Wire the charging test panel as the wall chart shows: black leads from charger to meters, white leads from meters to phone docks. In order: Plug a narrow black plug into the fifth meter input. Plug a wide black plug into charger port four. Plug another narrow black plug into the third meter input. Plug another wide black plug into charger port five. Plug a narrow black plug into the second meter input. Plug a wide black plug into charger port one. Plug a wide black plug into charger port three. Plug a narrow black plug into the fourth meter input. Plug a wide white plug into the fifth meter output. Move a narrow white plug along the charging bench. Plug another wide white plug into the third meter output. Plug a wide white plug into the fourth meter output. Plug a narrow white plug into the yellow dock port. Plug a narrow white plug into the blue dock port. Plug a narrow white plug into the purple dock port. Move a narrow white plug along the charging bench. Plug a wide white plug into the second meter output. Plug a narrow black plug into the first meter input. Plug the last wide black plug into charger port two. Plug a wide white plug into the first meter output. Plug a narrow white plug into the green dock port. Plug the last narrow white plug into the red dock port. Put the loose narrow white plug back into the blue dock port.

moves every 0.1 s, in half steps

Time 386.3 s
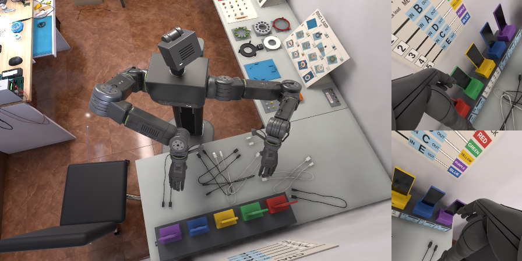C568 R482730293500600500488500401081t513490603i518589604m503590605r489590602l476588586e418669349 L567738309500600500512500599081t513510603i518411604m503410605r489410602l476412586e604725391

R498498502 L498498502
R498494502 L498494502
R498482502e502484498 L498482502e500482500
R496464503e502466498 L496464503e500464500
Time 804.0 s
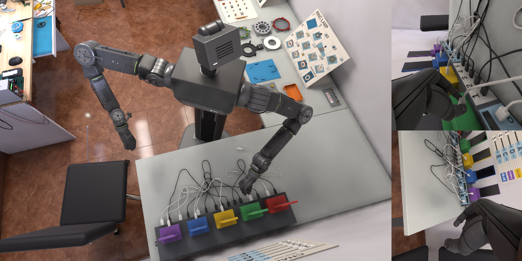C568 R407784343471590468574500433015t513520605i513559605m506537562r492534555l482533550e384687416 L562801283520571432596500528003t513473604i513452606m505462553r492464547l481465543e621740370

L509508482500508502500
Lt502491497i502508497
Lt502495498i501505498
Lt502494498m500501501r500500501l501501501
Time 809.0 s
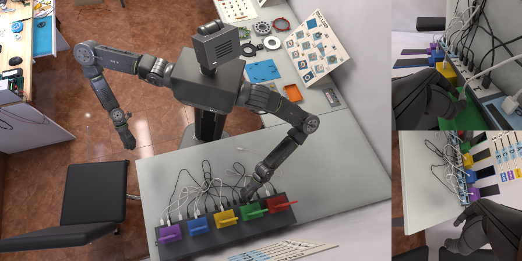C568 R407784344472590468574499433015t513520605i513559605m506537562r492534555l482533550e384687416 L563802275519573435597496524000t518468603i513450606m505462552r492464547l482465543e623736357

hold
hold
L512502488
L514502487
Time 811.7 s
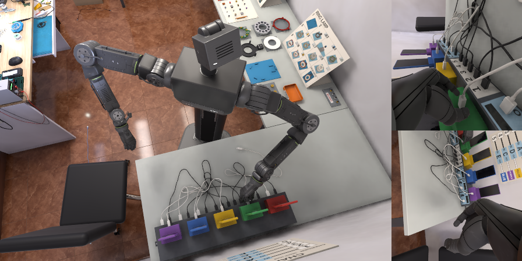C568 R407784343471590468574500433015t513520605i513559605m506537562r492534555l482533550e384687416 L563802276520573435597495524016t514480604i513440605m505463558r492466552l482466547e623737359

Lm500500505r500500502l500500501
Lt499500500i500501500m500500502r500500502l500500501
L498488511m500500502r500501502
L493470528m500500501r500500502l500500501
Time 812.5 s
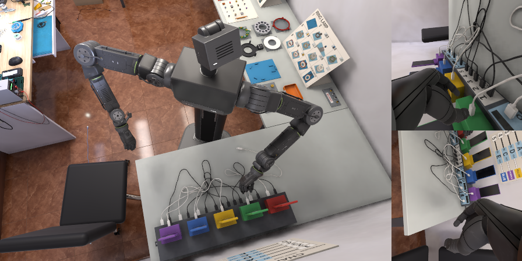C568 R407784343471590468574500433015t513520605i513559605m506537562r492534555l482533550e384687416 L561795288513568428599497515016t513480605i513441605m505464562r492466556l482467550e626732367

L510498592468550502500
L511506589469558500500
L515512589473560499500
L515514585477562498500
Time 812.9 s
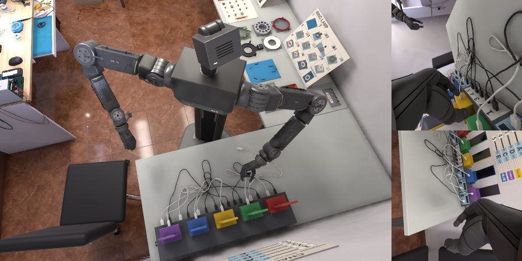C568 R407784343471590468574500433015t513520605i513559605m506537562r492534555l482533550e384687416 L562795303486554417598497482016t513480605i513441605m505464562r492466556l482467550e629724377

L514516583482564500500
L513518579485564497500
L513522577489566496500
L513526575493566493500
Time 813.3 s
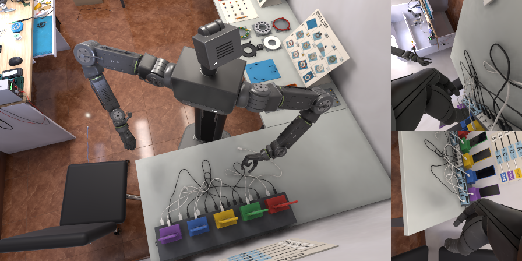C568 R407784343471590468574500433015t513520605i513559605m506537562r492534555l482533550e384687416 L563798317457547423585492448016t513480605i513441605m505464562r492466556l482467550e632717375

L512528573495566493500
L510532571498566492500
L509534569502566489500
L509536568506566487500
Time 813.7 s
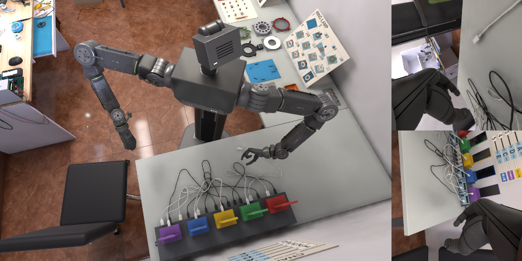C568 R407784343471590468574500433015t513520605i513559605m506537562r492534555l482533550e384687416 L564802328436548441563489423016t513480605i513441605m505464562r492466556l482467550e633714364

L511538565508566486500
L511542565511564484500
L510544563513564481500
L508546564514562479500
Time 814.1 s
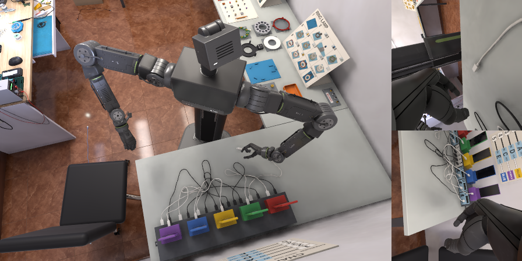C568 R407784343471590468574500433015t513520605i513559605m506537562r492534555l482533550e384687416 L565809340423557470529489405016t513480605i513441605m505464562r492466556l482467550e632716355

L508548560516560478500
L505548556516556477500
L503542546514548479500
L503532534511536484500
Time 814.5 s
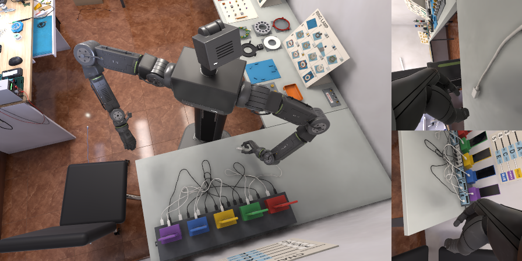C568 R407784343471590468574500433015t513520605i513559605m506537562r492534555l482533550e384687416 L566818351426567501496496400016t513480605i513441605m505464562r492466556l482467550e628725353

L502522520508524488500
hold
L501504504
hold
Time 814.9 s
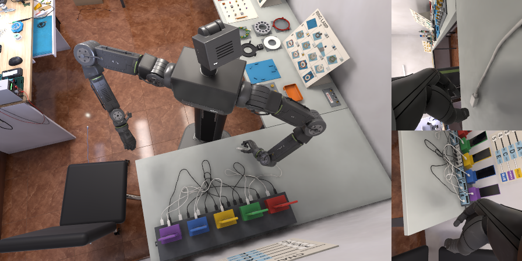C568 R407784343471590468574500433015t513520605i513559605m506537562r492534555l482533550e384687416 L566820354430570511485500401016t513480605i513441605m505464562r492466556l482467550e626729353

hold
L500514502
L500530502
L500542502
L500540500500500498500
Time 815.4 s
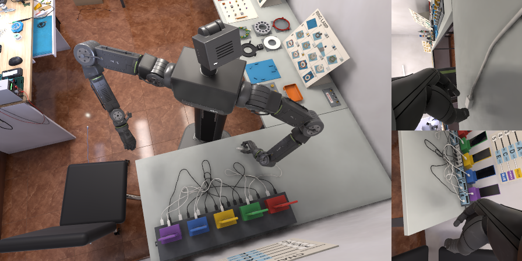C568 R407784343471590468574500433015t513520605i513559605m506537562r492534555l482533550e384687416 L566824354430570511485500401016t513480605i513441605m505464562r492466556l482467550e625733354

L500528500
hold
hold
hold
L500500500t501497500i500503500
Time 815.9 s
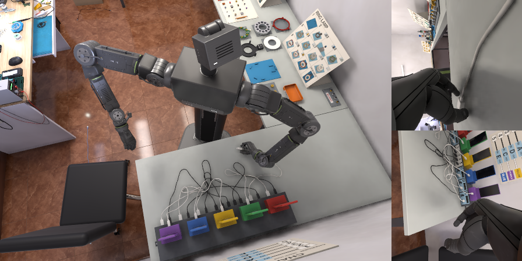C568 R407784343471590468574500433015t513520605i513559605m506537562r492534555l482533550e384687416 L566828354430571511485500401015t512480604i512441605m505464562r492466556l482467550e623735355

L502498500498502500500t501495500i500505500
hold
Lt501495500i501506500
Lt501496500i501505500
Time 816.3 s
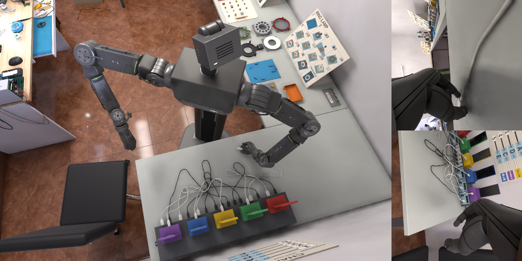C568 R407784343471590468574500433015t513520605i513559605m506537562r492534555l482533550e384687416 L566828354430571511484500401008t512475604i513445605m505464562r492466556l482467550e624735354

Lt500496500i500505500
Lt500496500i501506500
Lt500496500i501506500
Lt500497499i500504499
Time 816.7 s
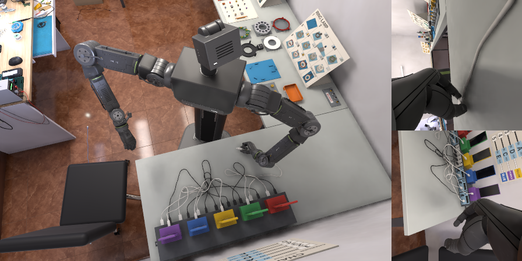C568 R407784343471590468574500433015t513520605i513559605m506537562r492534555l482533550e384687416 L566827354430571511484500401003t513472605i513449606m505464562r492466556l482467550e624735354

Lt501493498i501508497m500500499r500500499l500500499
Lt501489496i502511495m500500497r500500497l500500498
Lt501493498i501507498l501500498
Lt501495498i501505498m500500497l501500498
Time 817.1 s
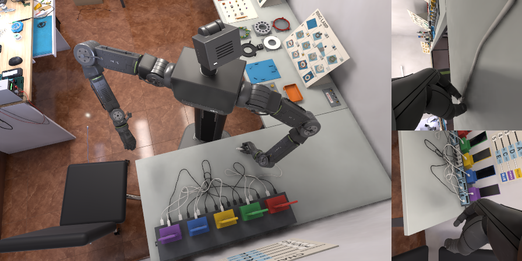C568 R407784343471590468574500433015t513520605i513559605m506537562r492534555l482533550e384687416 L566827354430571511484500401002t513472604i513451605m506464560r492466553l482467549e624735354

L500496500m500500497r500500498l500500498
L503476495r500500498l500500498
L506452491500496500500m500500498r500500498
L514440479500480500500
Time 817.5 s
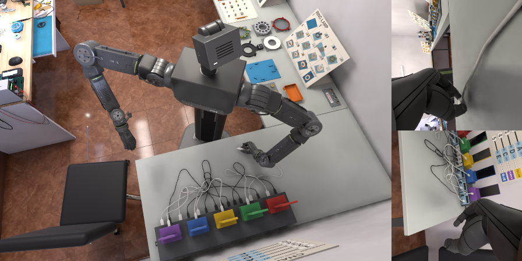C568 R407784343471590468574500433015t513520605i513559605m506537562r492534555l482533550e384687416 L567825353430571511484499401003t513472604i513451605m506464557r492466551l482467547e625732354

L520442468500460500500t501493498i501506498m500499498r500499499l500499499
L528452454500444502500t501492498i501507498r500499498
L534460444500434502500t501490497i501508497m500500498l500499498
L537466438500430502500t501489497i502510497m500500498r500499498
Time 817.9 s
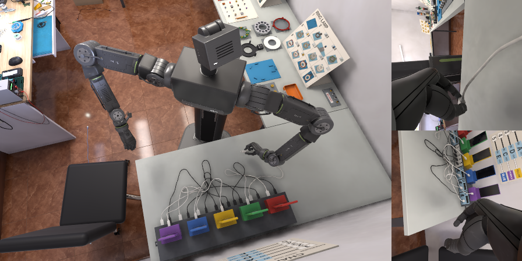C568 R407784343471590468574500433015t513520605i513559605m506537562r492534555l482533550e384687416 L570816347430571495507500400003t513472604i513450605m506463555r492466550l482466546e630719351

L538470435500428500500t501489496i502511496l500499498
L538470433500430500500t501488496i502512496m500499498r499499498
L536470434500430500500
L534472434498430500500l500499499
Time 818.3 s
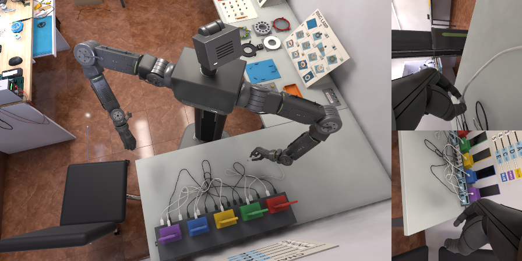C568 R407784343471590468574500433015t513520605i513559605m506537562r492534555l482533550e384687416 L577810333439571464551501414002t513471604i514450605m506462553r491465548l482465543e632708347

L534472434498428500500e490446437
Re502500500 L536472432498428500500e485452446
L538472432498428498500e490460459
Re500498500 L538470432498428498500e491464475
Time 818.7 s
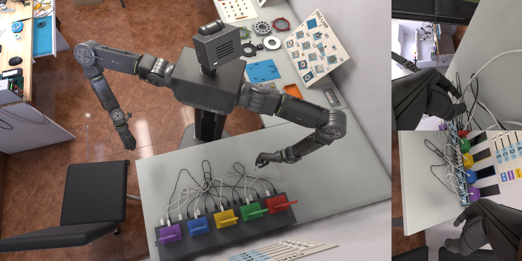C568 R407784343471590468574500433015t513520605i513559605m506537562r492534555l482533550e384687416 L583805321459571443582501442002t513471604i514451605m506462553r491465547l482465543e630699338

L536470432498428498500
L535470430498428500500
L533470430498428500500
L532476433498432500500
